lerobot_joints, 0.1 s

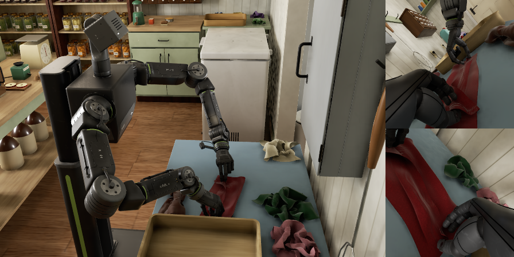R joints 49 63 -78 118 28 -53 61, 470 -224 775, 1 0 -100, 98 18 1, 20, tips 13 24 105, 20 56 105, 5 56 105, -8 33 55, -18 33 50. L joints 85 28 -128 89 46 16 33, 498 -13 782, 10 -41 -91, -22 88 -42, 15, tips 13 -26 104, 20 -54 105, 5 -54 105, -8 -34 55, -17 -33 49. Torso joints 676. Base. Camera 561 -1253 1675, -13 87 -47, 99 13 -3
{"right_j1.pos": 49.0, "right_j2.pos": 63.5, "right_j3.pos": -78.5, "right_j4.pos": 118.2, "right_j5.pos": 28.5, "right_j6.pos": -53.2, "right_j7.pos": 60.9, "right_grip.pos": 24, "right_thumb_x.pos": 13.0, "right_thumb_y.pos": 23.7, "right_thumb_z.pos": 104.6, "right_index_x.pos": 20.0, "right_index_y.pos": 55.9, "right_index_z.pos": 105.2, "right_middle_x.pos": 5.3, "right_middle_y.pos": 55.8, "right_middle_z.pos": 105.1, "right_ring_x.pos": -8.3, "right_ring_y.pos": 33.5, "right_ring_z.pos": 55.4, "right_little_x.pos": -17.9, "right_little_y.pos": 32.6, "right_little_z.pos": 50.0, "left_j1.pos": 85.0, "left_j2.pos": 28.0, "left_j3.pos": -128.3, "left_j4.pos": 89.4, "left_j5.pos": 45.5, "left_j6.pos": 15.5, "left_j7.pos": 33.0, "left_grip.pos": 19, "left_thumb_x.pos": 12.7, "left_thumb_y.pos": -25.6, "left_thumb_z.pos": 103.7, "left_index_x.pos": 19.8, "left_index_y.pos": -53.6, "left_index_z.pos": 105.1, "left_middle_x.pos": 5.0, "left_middle_y.pos": -53.5, "left_middle_z.pos": 104.7, "left_ring_x.pos": -8.2, "left_ring_y.pos": -34.0, "left_ring_z.pos": 54.5, "left_little_x.pos": -17.5, "left_little_y.pos": -32.7, "left_little_z.pos": 49.1, "t1.pos": 676.5, "forward.pos": 0.0, "left.pos": 0.0, "turn_left.pos": 0.0}

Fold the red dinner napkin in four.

{"right_j1.pos": 49.0, "right_j2.pos": 63.6, "right_j3.pos": -78.5, "right_j4.pos": 118.2, "right_j5.pos": 28.5, "right_j6.pos": -53.2, "right_j7.pos": 60.9, "right_grip.pos": 6, "right_thumb_x.pos": 14.0, "right_thumb_y.pos": 34.5, "right_thumb_z.pos": 101.5, "right_index_x.pos": 19.0, "right_index_y.pos": 50.7, "right_index_z.pos": 104.1, "right_middle_x.pos": 5.3, "right_middle_y.pos": 50.6, "right_middle_z.pos": 103.0, "right_ring_x.pos": -8.3, "right_ring_y.pos": 33.5, "right_ring_z.pos": 52.4, "right_little_x.pos": -17.9, "right_little_y.pos": 32.6, "right_little_z.pos": 48.6, "left_j1.pos": 84.2, "left_j2.pos": 27.9, "left_j3.pos": -127.5, "left_j4.pos": 89.6, "left_j5.pos": 45.6, "left_j6.pos": 14.7, "left_j7.pos": 32.3, "left_grip.pos": 4, "left_thumb_x.pos": 13.8, "left_thumb_y.pos": -34.2, "left_thumb_z.pos": 101.6, "left_index_x.pos": 19.3, "left_index_y.pos": -49.9, "left_index_z.pos": 104.1, "left_middle_x.pos": 5.0, "left_middle_y.pos": -49.4, "left_middle_z.pos": 103.6, "left_ring_x.pos": -8.2, "left_ring_y.pos": -34.0, "left_ring_z.pos": 52.1, "left_little_x.pos": -17.5, "left_little_y.pos": -32.7, "left_little_z.pos": 47.0, "t1.pos": 676.5, "forward.pos": 0.0, "left.pos": 0.0, "turn_left.pos": 0.0}
